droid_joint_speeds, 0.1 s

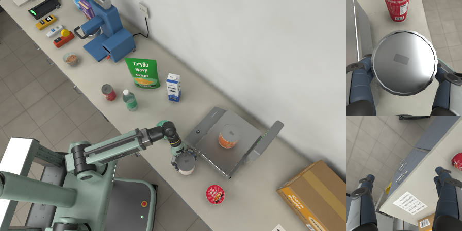R joints 0 103 228 0 -103 -90, 683 -169 180, 0 0 -100, 0 100 0, 126, tips 0 -75 146, 12 74 147, -12 74 147. L joints 24 94 17 34 -85 15, 536 241 115, 36 -44 -82, -78 -63 0, 91, tips 0 55 146, 12 -52 147, -12 -54 147. Torso joints 674. Camera 565 -48 1338, -9 42 -90, 99 10 -6

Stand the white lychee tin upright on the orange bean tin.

[0.00, 0.00, 0.000, 0.00, 0.00, 0.00, 0.00, 0.000, 0.000, 0.000, 0.000, 0.000, 0.000, 0.000, 0.000, 0.000, -0.05, 0.47, 0.056, -0.03, -0.14, 0.57, 0.40, 0.000, 0.000, 0.000, 0.000, 0.000, 0.000, 0.000, 0.000, 0.000, 0.000]
